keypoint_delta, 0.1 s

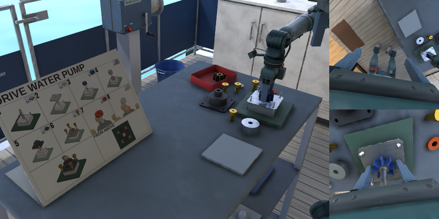R 377 581 1042, -1 100 1, 53 0 85, 60. L 335 242 614, 0 100 0, -9 0 100, 110. Base. Camera 1510, 0 53 85, 100 -1 0

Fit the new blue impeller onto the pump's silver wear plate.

R501500500495500493504500507 B500500500
